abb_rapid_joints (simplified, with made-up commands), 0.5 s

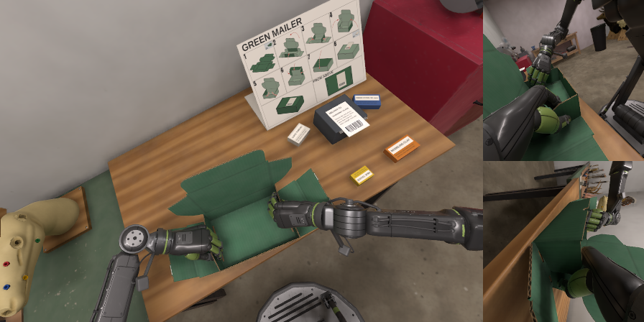R joints 28 51 -59 119 23 -33 -30, 454 -117 32, 74 -4 -67, 6 100 1, 0, tips 14 40 123, 23 52 125, 6 51 125, -12 50 121, -28 50 109. L joints 44 34 -52 77 108 -85 -66, 404 115 36, -35 -21 -91, 12 96 -26, 0, tips 17 -43 124, 20 -56 125, 5 -52 125, -12 -48 122, -28 -50 110. Torso joints 424. Base. Camera 263 -31 729, 48 -6 -88, -42 -89 -17
T_ROB_R: MoveAbsJ [27.7,51.2,-59.5,119.2,23.3,-33.5,-30.4], v10, fine, tool0;
T_ROB_R: g_MoveTo 0.0;
T_ROB_R: Set_thumb [13.5,39.9,123.4];
T_ROB_R: Set_index [22.7,52.2,125.4];
T_ROB_R: Set_middle [5.5,51.4,124.6];
T_ROB_R: Set_ring [-12.4,50.4,121.0];
T_ROB_R: Set_little [-27.6,50.1,109.0];
T_ROB_L: MoveAbsJ [44.4,34.5,-51.5,77.4,108.2,-85.4,-65.7], v10, fine, tool0;
T_ROB_L: g_MoveTo 0.0;
T_ROB_L: Set_thumb [16.8,-42.8,124.0];
T_ROB_L: Set_index [19.8,-55.6,125.1];
T_ROB_L: Set_middle [5.3,-51.7,125.3];
T_ROB_L: Set_ring [-12.3,-47.9,121.9];
T_ROB_L: Set_little [-27.9,-49.7,109.5];
Set_torso [424.3];
Set_base [0.0,0.0,0.0];

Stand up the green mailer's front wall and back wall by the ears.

T_ROB_R: MoveAbsJ [27.9,51.0,-60.0,118.1,24.2,-33.5,-30.4], v20, fine, tool0;
T_ROB_R: Set_thumb [23.4,65.9,111.4];
T_ROB_R: Set_index [19.7,36.2,117.4];
T_ROB_R: Set_middle [4.5,44.2,120.5];
T_ROB_R: Set_ring [-11.9,47.4,120.0];
T_ROB_R: Set_little [-26.7,48.7,108.4];
T_ROB_L: MoveAbsJ [45.2,31.9,-52.5,71.6,108.6,-87.4,-66.2], v50, fine, tool0;
T_ROB_L: Set_thumb [12.4,-68.9,111.0];
T_ROB_L: Set_index [19.3,-37.5,117.0];
T_ROB_L: Set_middle [4.8,-41.2,120.5];
T_ROB_L: Set_ring [-11.6,-43.4,119.2];
T_ROB_L: Set_little [-27.9,-49.6,109.5];
